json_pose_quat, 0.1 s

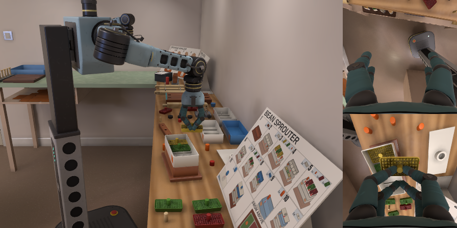R 279 -484 159, 1 0 -100, 85 -52 1, 8, tips 19 -12 131, 19 12 131, -19 6 131, -19 -6 131. L 342 308 302, 0 0 -100, -34 -94 0, 112, tips 19 66 131, 19 -66 131, -19 -66 131, -19 66 131. Base. Camera -278 -1313 543, 46 82 -32, 87 -49 1
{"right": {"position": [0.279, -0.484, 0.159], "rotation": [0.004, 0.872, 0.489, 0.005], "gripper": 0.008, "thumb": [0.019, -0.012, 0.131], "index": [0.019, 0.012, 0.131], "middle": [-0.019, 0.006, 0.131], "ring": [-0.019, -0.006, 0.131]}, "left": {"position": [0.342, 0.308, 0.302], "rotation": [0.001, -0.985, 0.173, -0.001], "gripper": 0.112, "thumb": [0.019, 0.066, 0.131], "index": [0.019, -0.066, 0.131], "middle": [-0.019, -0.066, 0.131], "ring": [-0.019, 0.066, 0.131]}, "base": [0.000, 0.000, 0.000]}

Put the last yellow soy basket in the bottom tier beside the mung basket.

{"right": {"position": [0.228, -0.522, 0.160], "rotation": [0.001, 0.836, 0.548, 0.001], "gripper": 0.000, "thumb": [0.019, -0.006, 0.128], "index": [0.019, 0.002, 0.127], "middle": [-0.019, -0.006, 0.126], "ring": [-0.019, 0.005, 0.125]}}
